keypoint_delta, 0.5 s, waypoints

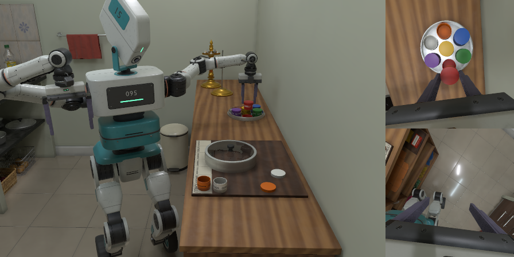R -451 466 1149, 0 100 0, -92 0 -38, 128. L 323 614 1903, 0 100 4, 100 0 -4, 58. Base. Camera 1491, 0 38 92, 100 1 0

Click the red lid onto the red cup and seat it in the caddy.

R500500500 L501512512489500504509500503 B500500500
